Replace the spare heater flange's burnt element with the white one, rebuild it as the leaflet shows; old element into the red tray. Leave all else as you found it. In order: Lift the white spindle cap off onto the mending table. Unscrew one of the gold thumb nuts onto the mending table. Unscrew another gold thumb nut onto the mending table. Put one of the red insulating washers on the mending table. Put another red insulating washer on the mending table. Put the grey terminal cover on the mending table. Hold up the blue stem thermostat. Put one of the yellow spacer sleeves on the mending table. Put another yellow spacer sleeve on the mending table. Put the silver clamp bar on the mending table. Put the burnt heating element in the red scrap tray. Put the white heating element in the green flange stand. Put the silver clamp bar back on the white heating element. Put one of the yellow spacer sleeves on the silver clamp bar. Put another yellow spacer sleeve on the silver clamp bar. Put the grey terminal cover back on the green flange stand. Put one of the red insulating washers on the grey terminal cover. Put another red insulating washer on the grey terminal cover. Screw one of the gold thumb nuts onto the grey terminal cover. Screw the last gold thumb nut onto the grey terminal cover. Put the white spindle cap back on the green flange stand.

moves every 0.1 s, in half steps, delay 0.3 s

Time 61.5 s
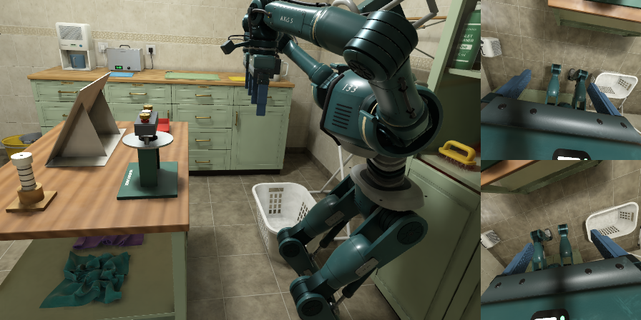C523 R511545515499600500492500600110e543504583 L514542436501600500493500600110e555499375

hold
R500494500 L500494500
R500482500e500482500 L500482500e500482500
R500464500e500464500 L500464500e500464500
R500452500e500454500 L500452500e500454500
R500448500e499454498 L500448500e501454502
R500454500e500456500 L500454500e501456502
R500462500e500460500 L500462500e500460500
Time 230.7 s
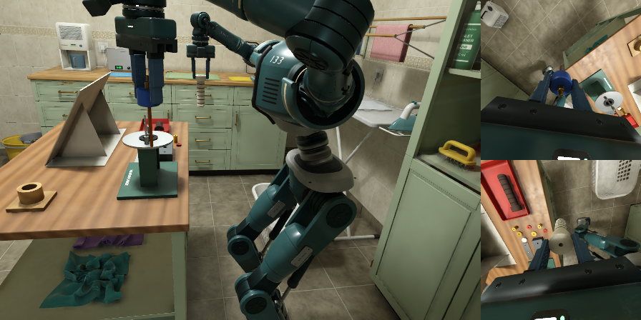C523 R461544567500600500597500523043e515523607 L463528380500600500426500567039e528494350

R497484463e479470492 Le501498502
R499480465500502500500e482466491
R500478466500504500500e482466491
R502478472500506500500e492466494
R503484482e494474494
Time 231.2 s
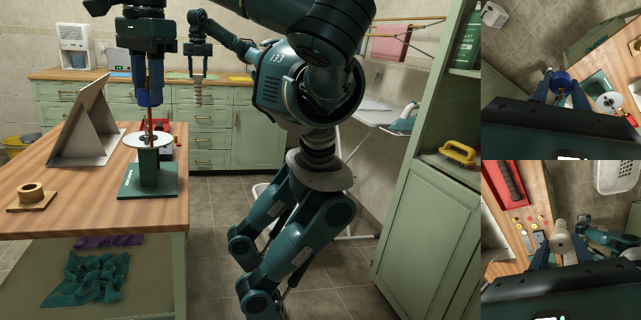C523 R460542558500600499597500524043e509518605 L463528381500600500426500567039e528493350

R501490491500504500500e499484498
R502492493
hold
R501496497
hold
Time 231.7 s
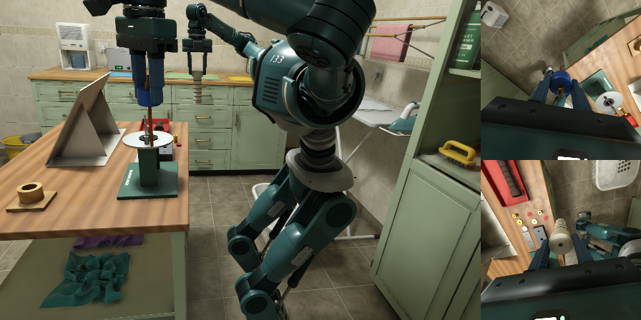C523 R460538553500600500598500520043e507512604 L463528381500600500426500567039e528493350

hold
R497488490
R492474475
R484460450
R477450430
R472448412501500502500e447420448
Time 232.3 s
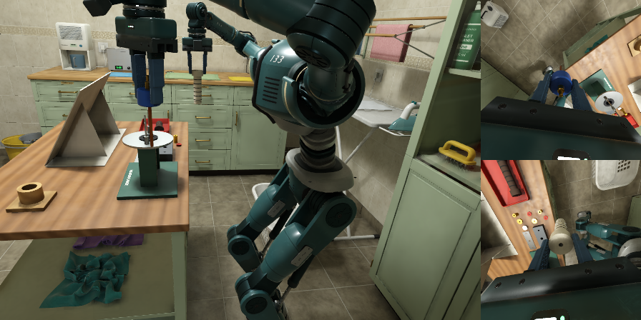C523 R460536551500600500598500520043e505509603 L463528381500600500426500567039e528493350

R472450406e448420437
R472454406e450428430
R469456403e450436424
R469462403500502500500e451444419
R468468401e454452414
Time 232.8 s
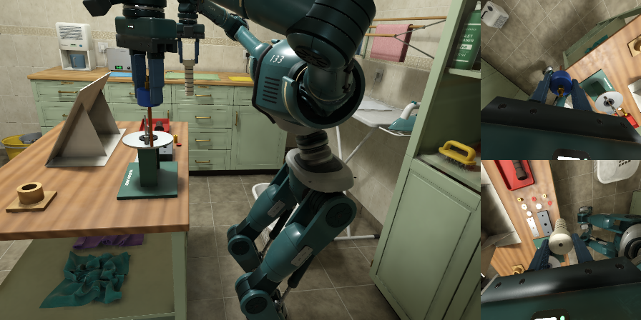C523 R453524530500600500598500520043e492489588 L463528380500600500426500567039e528493351

R469474397e458458408
R467480397e462468407
R467490397e463476405
R467500397
R468518401501500502500
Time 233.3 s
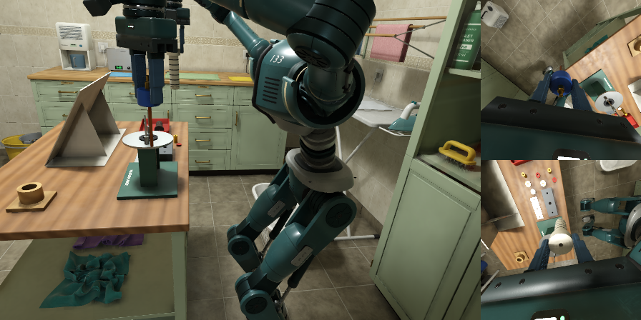C523 R445515502501600500598499519043e480477563 L463528380500600500426500567039e528493351

R470538405
R474560420
R480578437
R485592459e476530470
R491592478e481528487
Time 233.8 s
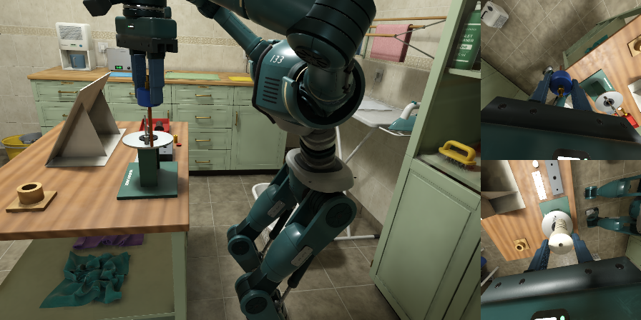C523 R437520475500600501598500519043e470478539 L463528380500600500426500567039e528493350

R497572490e484524497
R499546498e490516501
R500520500
R501506502
hold
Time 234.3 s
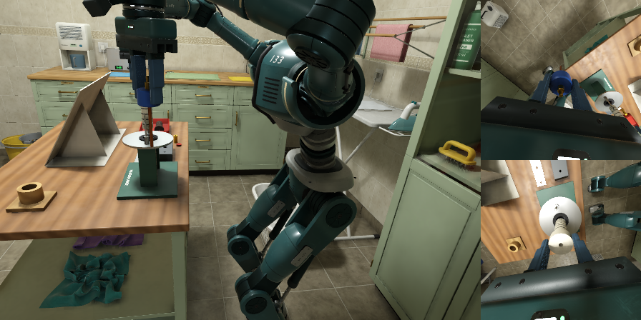C523 R434541466500600501598500519043e465485535 L463528380500600500426500567039e528493351

hold
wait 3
R498506501
R499514503
R501520502
R500518500
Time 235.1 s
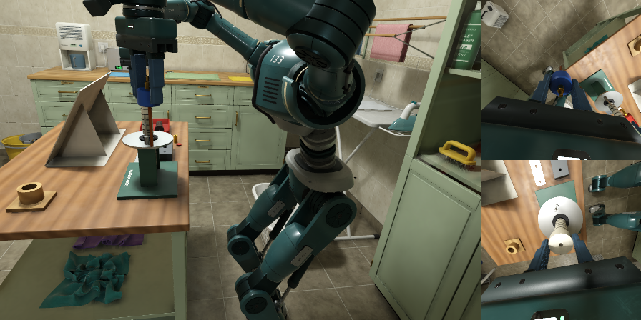C523 R434544467500600501598500519043e465485535 L463528380500600500426500567039e528493351

R500516500
R500514500
hold
hold
hold
